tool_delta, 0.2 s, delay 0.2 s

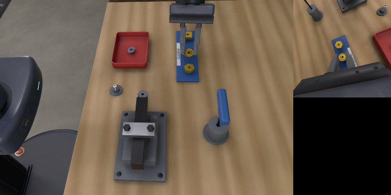R 85 519 518, -5 84 -54, -99 3 15, 23. Base. Camera 559, -5 82 57, 100 6 0

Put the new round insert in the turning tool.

R554525485514507486477 B500500500
